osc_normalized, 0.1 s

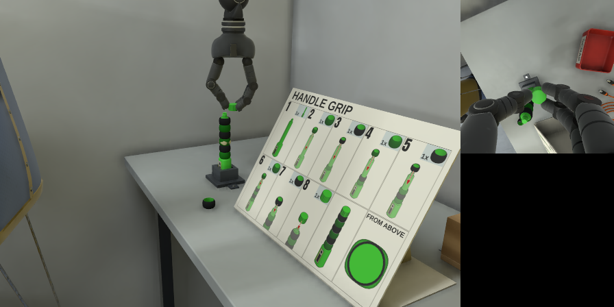R 613 333 199, -1 -1 -100, 100 -5 -1, 14, tips 0 -19 175, 15 16 177, -15 17 178. Camera 521 -776 431, 7 94 -32, 100 -8 0

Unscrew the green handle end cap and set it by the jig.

[0.017, 0.025, -0.132, -0.003, -0.006, -0.057, 1.00, 0.000, 0.000, 0.000, 0.000, 0.000, 0.000, 0.000, 0.000, 0.000]
